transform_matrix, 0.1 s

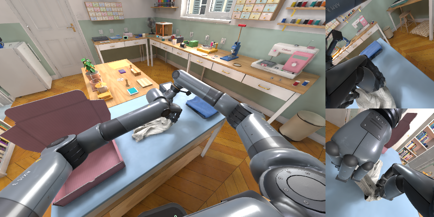R 631 -171 89, 0 1 -100, -7 100 1, 0, tips 15 37 124, 24 52 125, 6 52 125, -13 47 121. L 522 -192 93, -2 -1 -100, -32 95 -1, 0, tips 14 -37 123, 24 -48 124, 6 -52 125, -13 -48 121. Base. Head -14 43. Camera 131 -21 579, 71 -18 -68, -25 -97 0
right matrix: -0.998 -0.065 0.003 0.631 -0.065 0.998 0.006 -0.171 -0.004 0.005 -1.000 0.089; gripper: 0.000; thumb: 0.015 0.037 0.124; index: 0.024 0.052 0.125; middle: 0.006 0.052 0.125; ring: -0.013 0.047 0.121
left matrix: -0.948 -0.317 -0.017 0.522 -0.316 0.949 -0.015 -0.192 0.021 -0.009 -1.000 0.093; gripper: 0.000; thumb: 0.014 -0.037 0.123; index: 0.024 -0.048 0.124; middle: 0.006 -0.052 0.125; ring: -0.013 -0.048 0.121
base: 0.000 0.000 0.000
head: -0.250 0.750

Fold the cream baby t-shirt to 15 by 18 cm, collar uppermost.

right matrix: -0.998 -0.065 0.003 0.629 -0.065 0.998 0.007 -0.154 -0.004 0.006 -1.000 0.104; thumb: 0.019 0.061 0.115; index: 0.023 0.037 0.119; middle: 0.006 0.045 0.122
left matrix: -0.949 -0.316 -0.019 0.521 -0.316 0.949 -0.013 -0.177 0.022 -0.007 -1.000 0.108; thumb: 0.020 -0.064 0.112; index: 0.023 -0.032 0.117; middle: 0.006 -0.042 0.120; ring: -0.012 -0.048 0.121
head: -0.248 0.749
